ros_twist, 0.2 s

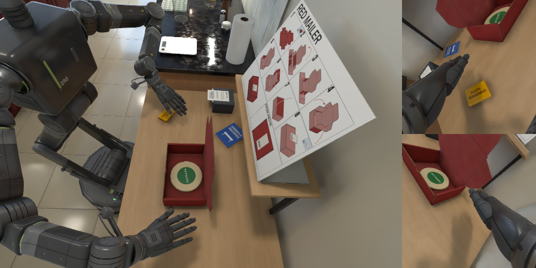R 543 -389 943, 2 4 -100, 72 69 5, 30, tips 55 104 74, 27 144 97, 4 153 102, -17 145 98, -40 121 88. L 350 162 870, 0 -2 -100, -97 24 0, 30, tips 56 -104 74, 27 -145 95, 4 -153 102, -17 -145 98, -40 -122 85. Base. Camera 636 -464 1647, -8 56 -82, 97 25 7

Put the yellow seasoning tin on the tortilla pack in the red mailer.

right_twist: {linear: {x: -0.001, y: -0.010, z: 0.000}, angular: {x: -0.04, y: -0.05, z: 0.03}}
right_gripper: {position: 0.030}
right_thumb: {thumb_x: 0.000, thumb_y: 0.000, thumb_z: 0.000}
right_index: {index_x: 0.000, index_y: 0.000, index_z: 0.000}
right_middle: {middle_x: 0.000, middle_y: 0.000, middle_z: 0.000}
right_ring: {ring_x: 0.000, ring_y: 0.000, ring_z: 0.000}
right_little: {little_x: 0.000, little_y: 0.000, little_z: 0.000}
left_twist: {linear: {x: -0.011, y: 0.009, z: -0.005}, angular: {x: 0.04, y: 0.00, z: -0.03}}
left_gripper: {position: 0.030}
left_thumb: {thumb_x: 0.000, thumb_y: 0.000, thumb_z: 0.000}
left_index: {index_x: 0.000, index_y: 0.000, index_z: 0.000}
left_middle: {middle_x: 0.000, middle_y: 0.000, middle_z: 0.000}
left_ring: {ring_x: 0.000, ring_y: 0.000, ring_z: 0.000}
left_little: {little_x: 0.000, little_y: 0.000, little_z: 0.000}
cmd_vel: {linear: {x: 0.000, y: 0.000}, angular: {z: 0.00}}
